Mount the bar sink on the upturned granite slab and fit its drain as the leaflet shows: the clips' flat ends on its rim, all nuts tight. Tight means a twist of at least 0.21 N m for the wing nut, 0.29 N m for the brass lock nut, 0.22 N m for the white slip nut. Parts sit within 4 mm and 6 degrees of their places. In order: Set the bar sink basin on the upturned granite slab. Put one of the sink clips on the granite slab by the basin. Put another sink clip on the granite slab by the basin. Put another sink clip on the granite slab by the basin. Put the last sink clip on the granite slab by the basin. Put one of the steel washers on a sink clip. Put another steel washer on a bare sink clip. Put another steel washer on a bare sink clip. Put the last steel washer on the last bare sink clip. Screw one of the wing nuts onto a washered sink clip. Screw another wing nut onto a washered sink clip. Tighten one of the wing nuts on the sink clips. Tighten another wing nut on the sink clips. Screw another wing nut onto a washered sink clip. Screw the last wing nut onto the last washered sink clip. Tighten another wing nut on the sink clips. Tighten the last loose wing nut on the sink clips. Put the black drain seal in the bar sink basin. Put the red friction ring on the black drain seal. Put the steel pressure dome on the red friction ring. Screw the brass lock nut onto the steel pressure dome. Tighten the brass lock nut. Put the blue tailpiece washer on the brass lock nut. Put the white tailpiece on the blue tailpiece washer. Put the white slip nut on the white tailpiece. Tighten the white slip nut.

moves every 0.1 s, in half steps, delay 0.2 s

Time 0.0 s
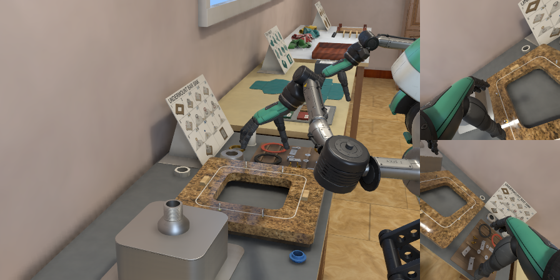C521 R605611646501600500402500521096t515488623i521606624m504606625r487607622l472604602e712577643 L541622564500600499598499479096t515512623i521394624m504394625r487393622l472396602e569599477

hold
R501494498 L500492500
R503482499e500500515 L503480499e501506507
R504464500e500492526 L503462499501500503500e506502513
R504450500501500503500e499480530 L504448500e511492515
R504444500e498468527 L504444500e513482516
R502446501e497462523 L503448499e514476514
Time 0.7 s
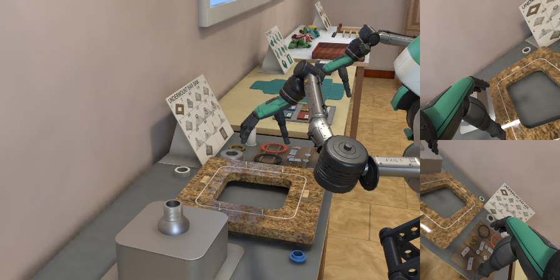C521 R605605646500600501402500521096t515488623i521606624m504606625r487607622l472604602e712576647 L541615564499600500598501479096t515512623i521394624m504394625r487393622l472396602e570598479

R500454500e497458518 L500454500e514472512
R498456499e495458517 L498456499e515470510
R498452499e496458516 L500454500e515468510
R500454500e497458514 L500456500e513470510
R500460500e497460512 L500462500e513472510
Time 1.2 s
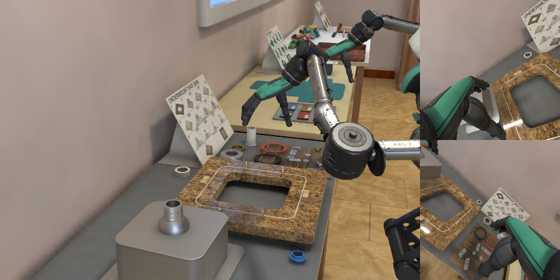C521 R606592646499600501402499521096t515488623i521606624m504606625r487607622l472604602e711566652 L541602564500600500598500479096t515512623i521394624m504394625r487393622l472396602e574591482

R498460499e495460513 L498460499e513472512
R497460501e495460513 L497460501e514474512
R498462499498500499500e496458511 L497464501498500499500e514478512
R500470500e498458510 L498472499e514484512
R498484499501500498500e497474507 Le512502513
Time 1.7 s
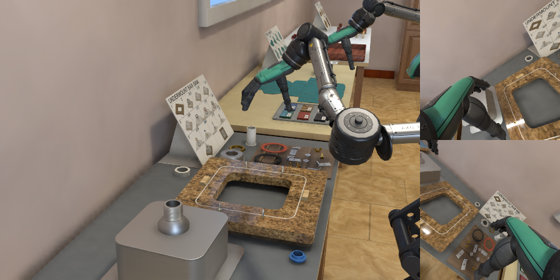C521 R605582646500600501402500521096t515488623i521606624m504606625r487607622l472604602e710556655 L541592564500600500598500479096t515512623i521394624m504394625r487393622l472396602e577585484

L500498500
L499506502501500498500
hold
hold
R502498501
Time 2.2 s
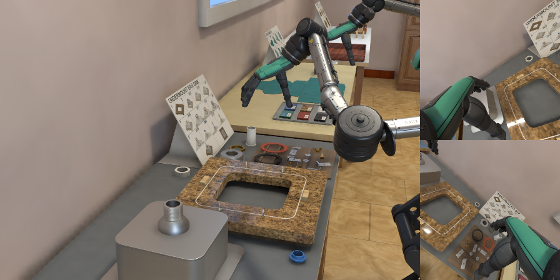C521 R605580646501600501402500521096t515488623i521606624m504606625r487607622l472604602e710552656 L541591564501600499598499479096t515512623i521394624m504394625r487393622l472396602e579585486

B501501500
B505506498
B513516494
L495500496 B522527490
B530537486
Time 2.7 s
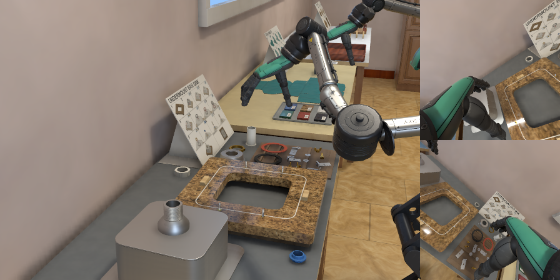C521 R604580646500600500402500521096t515488623i521606624m504606625r487607622l472604602e708552654 L540590564500600499598500478096t515512623i521394624m504394625r487393622l472396602e576585485

B536544484
B540549482
B542551481
B542550481
B539547482
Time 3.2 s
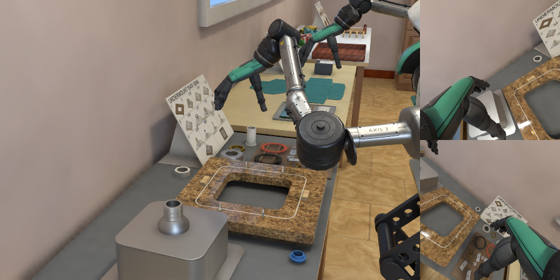C521 R587580631501600501404500527096t515488623i521606624m504606625r487607622l472604602e692552634 L518591552501600500596499473096t515512623i521394624m504394625r487393622l472396602e551585473

B533541485
B526533488
B518522492
hold
hold
